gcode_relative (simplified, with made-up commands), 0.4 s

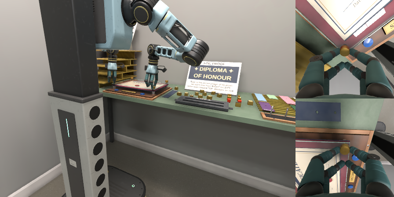R 350 -125 871, 0 9 -100, -100 -5 0, 17, tips 19 -16 131, 19 17 131, -19 9 128, -19 -7 128. L 336 191 870, -6 6 -100, -67 -74 0, 17, tips 18 16 130, 19 -17 131, -19 -6 127, -19 6 127. Base. Camera -515 -559 1074, 85 45 -29, 47 -88 2

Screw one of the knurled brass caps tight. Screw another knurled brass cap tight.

T1 G91 G1 X12.8 Y-8.6 Z0.1 A-0.2 B0.2 C-49.5 S2.2
T2 G91 G1 X14.8 Y2.4 Z-0.1 A-0.3 B-0.3 C-47.7 S1.3
T2 M100 (index) 0.0 -1.3 1.0
T2 M100 (middle) 0.0 0.0 1.0
T2 M100 (ring) 0.0 0.0 1.0
